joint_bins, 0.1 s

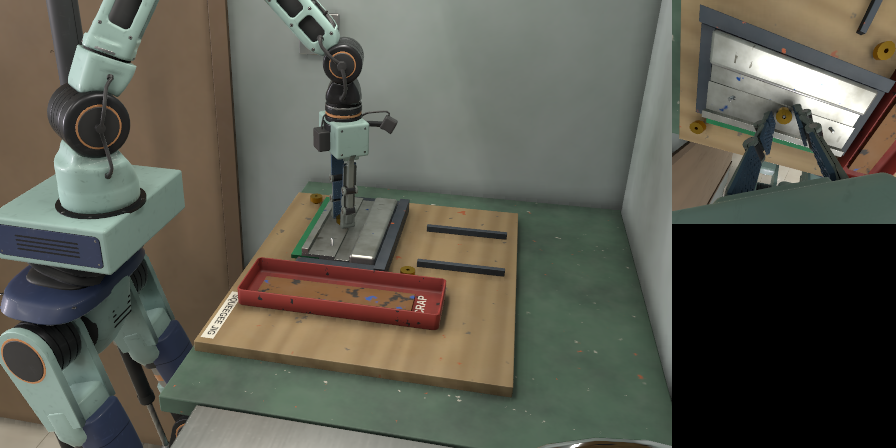R joints -49 25 -28 117 17 42 155, 408 186 75, 0 1 -100, 59 -81 -1, 34. Torso joints 414. Base. Camera 715 -982 644, -24 86 -44, 96 26 0

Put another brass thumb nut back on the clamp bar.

129 125 132 127 123 131 114 62 128 128 128 128
